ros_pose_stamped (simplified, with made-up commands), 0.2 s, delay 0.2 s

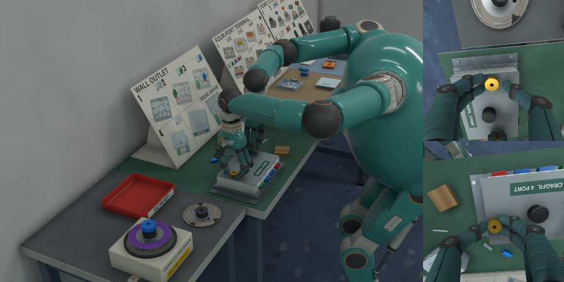R 421 211 69, 1 0 -100, 34 94 1, 17, tips 0 -17 145, 12 16 147, -12 17 147. L 470 355 69, 1 1 -100, 90 -43 0, 30, tips 0 24 146, 12 -23 147, -12 -23 147. Base. Camera 231 1688 955, 19 -85 -50, -98 -19 -5
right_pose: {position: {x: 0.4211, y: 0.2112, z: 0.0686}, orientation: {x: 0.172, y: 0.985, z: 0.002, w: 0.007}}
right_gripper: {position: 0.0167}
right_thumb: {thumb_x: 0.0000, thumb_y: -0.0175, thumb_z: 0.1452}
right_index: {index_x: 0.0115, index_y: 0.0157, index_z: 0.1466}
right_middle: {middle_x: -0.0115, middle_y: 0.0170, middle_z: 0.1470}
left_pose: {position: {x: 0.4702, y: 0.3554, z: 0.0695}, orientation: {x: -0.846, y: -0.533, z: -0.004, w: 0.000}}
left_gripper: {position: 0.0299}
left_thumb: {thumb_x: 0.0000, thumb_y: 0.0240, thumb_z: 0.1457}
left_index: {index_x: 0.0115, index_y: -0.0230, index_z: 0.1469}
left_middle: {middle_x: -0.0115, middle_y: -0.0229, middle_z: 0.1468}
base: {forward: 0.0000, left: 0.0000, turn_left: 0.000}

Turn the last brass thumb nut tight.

right_pose: {position: {x: 0.4207, y: 0.2118, z: 0.0686}, orientation: {x: 0.562, y: 0.827, z: 0.003, w: 0.004}}
right_gripper: {position: 0.0019}
right_thumb: {thumb_x: 0.0000, thumb_y: -0.0065, thumb_z: 0.1412}
right_index: {index_x: 0.0115, index_y: 0.0078, index_z: 0.1435}
right_middle: {middle_x: -0.0115, middle_y: 0.0072, middle_z: 0.1440}
left_pose: {position: {x: 0.4699, y: 0.3565, z: 0.0696}, orientation: {x: -0.551, y: -0.834, z: -0.003, w: 0.002}}
left_thumb: {thumb_x: 0.0000, thumb_y: 0.0244, thumb_z: 0.1456}
left_index: {index_x: 0.0115, index_y: -0.0231, index_z: 0.1468}
left_middle: {middle_x: -0.0115, middle_y: -0.0236, middle_z: 0.1468}
base: {forward: 0.0000, left: -0.0001, turn_left: 0.000}
